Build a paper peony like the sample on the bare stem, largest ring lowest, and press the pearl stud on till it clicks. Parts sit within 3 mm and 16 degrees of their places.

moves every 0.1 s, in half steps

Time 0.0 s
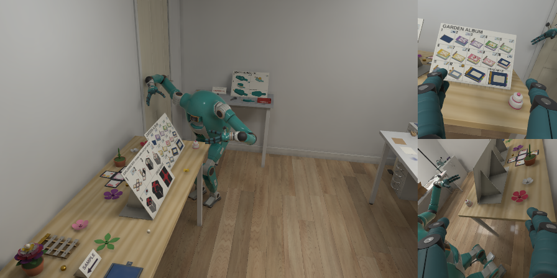C525 R392698866535549420409539485126t500425646i512574647m488574647e390686984 L502727750401507514513491599126t500575645i512426647m488426647e584755805

hold
R500496500 L500496500
R502484501e502484501 L500484500e490496497
R501470502e503468503 L500468500e486488498
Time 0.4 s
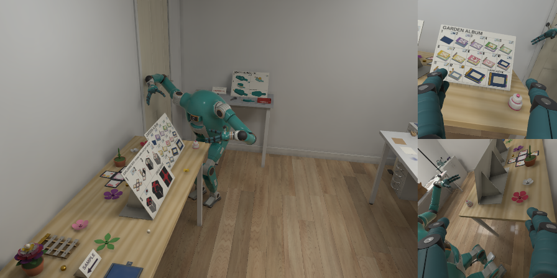C525 R392695866535549420409539485126t500425646i512574647m488574647e390684984 L502724750401507514513491599126t500575645i512426647m488426647e583754805

R499460502e503458503 L500458500498500501500e486476498
R500450500498500501500e499456502 L501450502e489468497
R502446501e499454502 L502446501e491462495
R501454502e499454502 L500452500e492460498
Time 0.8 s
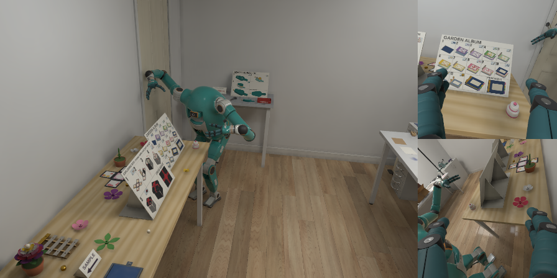C525 R392684867534549420409538484126t500425646i512574647m488574647e390675984 L502712750401507513513492599126t500575645i512426647m488426647e581747804

R501456502e499452502 L500454500e494460500
R500454500e499452502 L500454500e494458500
R500460500e499454504 L500460500500500500500e495462503
R502462501499500502500e501454504 L500462500e494462505
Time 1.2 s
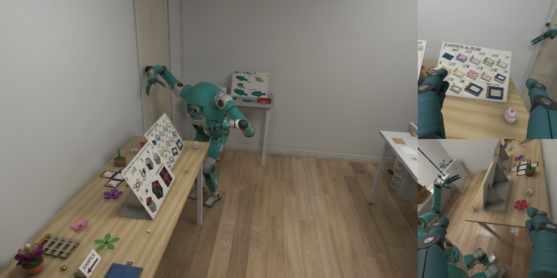C525 R392675867534549420409538484126t500425646i512574647m488574647e390664985 L502703750401506514513492599126t500575645i512426647m488426647e579738804

R501460502e501452504 L502460501e496460505
R499458502e499452504 L502458501498500499500e496458505
R500460500e497450503 L499458502e496456505
R500462500e497450503 L499462502500500500500e496456507
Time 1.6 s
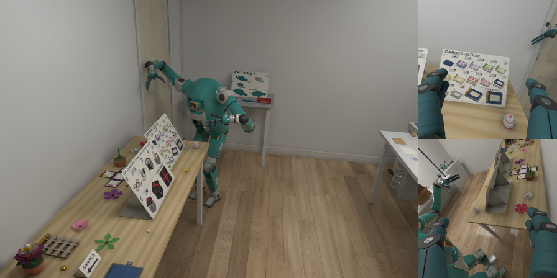C525 R393665867534549420409538484126t500425646i512574647m488574647e389654985 L502693751401506514513493599126t500575645i512426647m488426647e578729804

R498464499e497448503 L501466498e496456507
R499474498e494450500 L499476498e495458509
R497488495502500499500e492458500 L497490497502500499500e495466511
R495502494503500497500e493476496 L497506497503500497500
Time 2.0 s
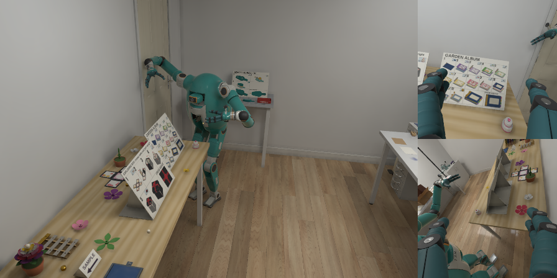C525 R392660867535549420409539484126t500425646i512574647m488574647e388643986 L502689750401506514513492599126t500575645i512426647m488426647e577720806

R495508496
L500504500
L502492501
hold
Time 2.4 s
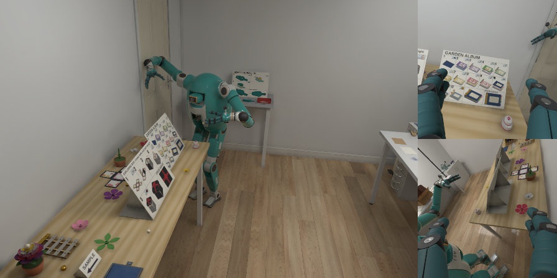C525 R392662866535549420409539484126t500425646i512574647m488574647e387642985 L502690750401507514513491599126t500575645i512426647m488426647e577720806

R504494501 L502498501501500498500t500496500i500504500m500504500
R515480505498502501500 L505506497506498494500t500488500i500512500m500512500
R532462512496502501500 L512516493513496485500t500488500i500512500m500512500
R547446523492502500500 L519522491517492478500t500490500i500510500m500510500
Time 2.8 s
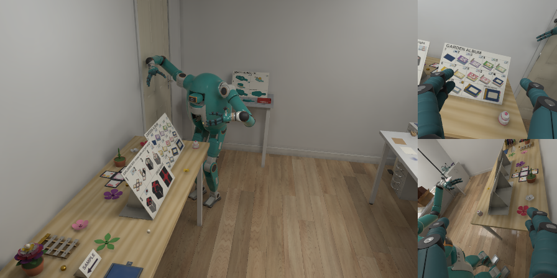C525 R396656868534548419409539484126t500425646i512574647m488574647e390642987 L504693749402514512510483598109t500564646i512438647m488438647e579718807

R556440530489502501500 L520526489520490475500t500494502i500505501m500505501
R544440528 L519526491523490473500t500503500i500502500m500502500
R528442523 L519526491523488473500t500501499
R521436527501498498500 L517526491523486473500t500500498
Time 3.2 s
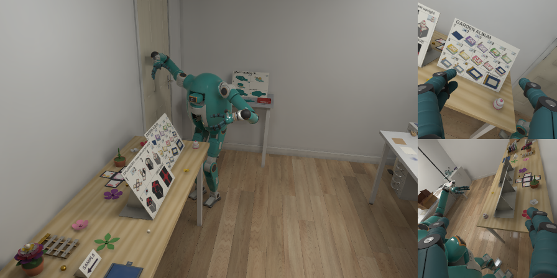C525 R405643874533545417409538484126t500425646i512574647m488574647e396641992 L509700746406532508496466594105t500563646i512441647m488441647e585712807

R518430537504498499500 L517524493521486473500t500491501i500506501m500506501
R512438543508498500500 L518522495521484473500t500478502i500517501m500517501
R505454545509498498500 L518522495521482473500t500500499i500499500m500499500
R499470537 L517522493521482473500t500506499i500494499m500494499
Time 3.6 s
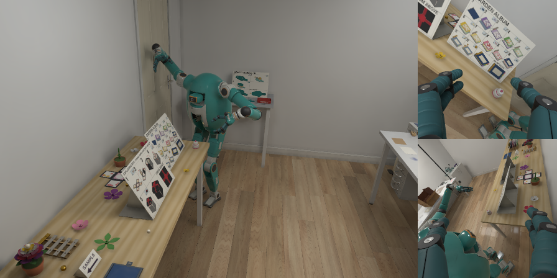C525 R407631884534549420409539485126t500425646i512574647m488574647e398641993 L513706745413550503476453585087t500552647i512448648m488448648e590704808

R498480527502498501500 L516520495518480474500
R498490514 L518522497518478476500
L518522495515476477500
L516522495515474477500
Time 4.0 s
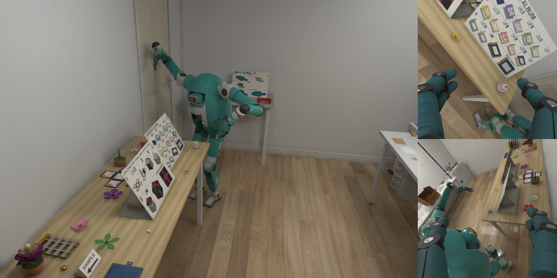C525 R407629886535549420409539485126t500425646i512574647m488574647e399641994 L517711744424565496453449572102t500560646i512441647m488441647e595697808

L516522496515474477500
L516522496513474477500
L516522495511472478500
L516522496511470478500
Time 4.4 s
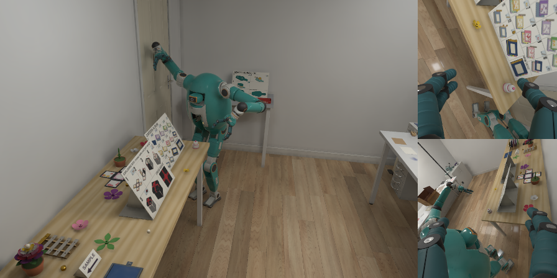C525 R407629886535549420409539485126t500425646i512574647m488574647e399641994 L521716743438577489431453555102t500560646i512441647m488441647e598690809

L516522496510470480500
L516522496508468480500
L516522495508468481500
L518522495506468481500
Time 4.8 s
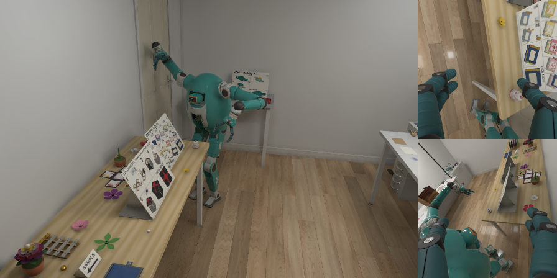C525 R407629886535549420409539485126t500425646i512574647m488574647e399641994 L525722741454587481414461533102t500560646i512441647m488441647e599682810

L516524496503468482500
L516524496503466484500e499480498
L516526496503466484500
L516526496501466484500
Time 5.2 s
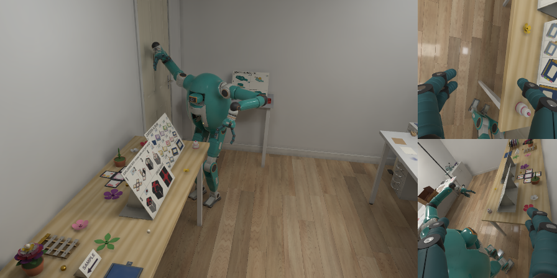C525 R407629886535549420409539485126t500425646i512574647m488574647e399641994 L529727740471592473404472509102t500560646i512441647m488441647e599677809

L516524495501466484500
L518528497498466485500
L518528497496466486500
L516526496497468489500
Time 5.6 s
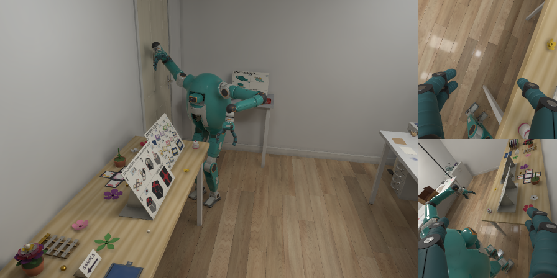C525 R407629886535549420409539485126t500425646i512574647m488574647e399641994 L533733739489594466403483484102t500560646i512441647m488441647e597674807

L514522496497474491500
L511518499496480493500
L506512500495486494500
L504508499
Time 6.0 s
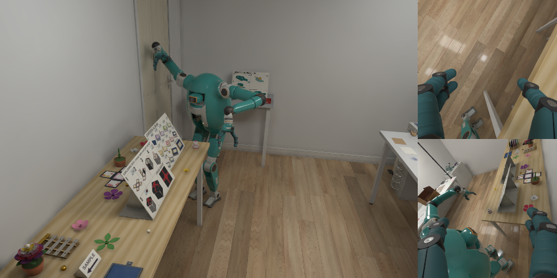C525 R407629886535549420409539485126t500425646i512574647m488574647e399641994 L535737739499593463405487471102t500560646i512441647m488441647e595675806

hold
L500500500
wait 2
B500502505
B501505515
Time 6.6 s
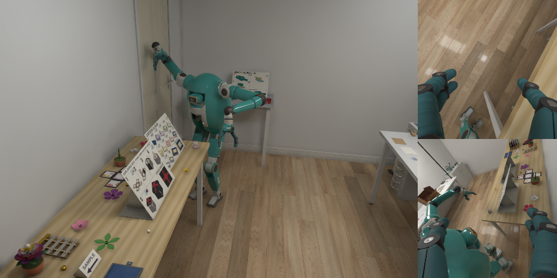C525 R407629886535549420409539484126t500425646i512574647m488574647e399641993 L536737739499593463405487470102t500560646i512441647m488441647e596676806

B501509526
B501513536
B501516546
B501519554
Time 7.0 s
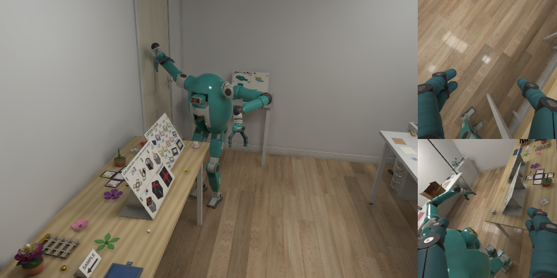C525 R414629873543549425411539474126t500425646i512574647m488574647e394641979 L558737741503593463409487460102t500560646i512441647m488441647e610676814

B501522561
B501524567
B501525572
B501526575
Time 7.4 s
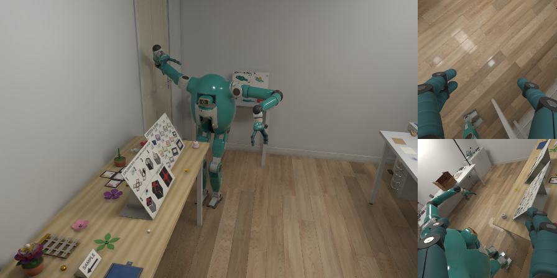C525 R430629851558549435419539457126t500425646i512574647m488574647e389641951 L598737751510593464419487443102t500560646i512441647m488441647e635676833

B501527577
B501527577
B501527577
B501526574
